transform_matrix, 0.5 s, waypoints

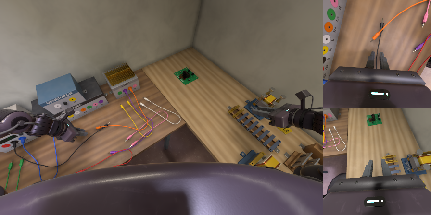R 384 -455 988, 65 30 -70, 42 -91 0, 24. L 376 389 853, 21 -22 -95, -70 -71 1, 14. Base. Camera 121 -4 1477, 53 -3 -85, -6 -100 0
right matrix: 0.631 0.423 0.651 0.384 0.296 -0.906 0.302 -0.455 0.717 0.002 -0.697 0.988; gripper: 0.024
left matrix: 0.678 -0.704 0.213 0.376 -0.669 -0.710 -0.218 0.389 0.305 0.005 -0.952 0.853; gripper: 0.014
base: 0.000 0.000 0.000

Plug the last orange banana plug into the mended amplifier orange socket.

right matrix: 0.631 0.423 0.650 0.384 0.296 -0.906 0.303 -0.455 0.717 0.001 -0.697 0.988
left matrix: 0.651 -0.732 0.201 0.375 -0.699 -0.681 -0.216 0.389 0.295 0.001 -0.955 0.830
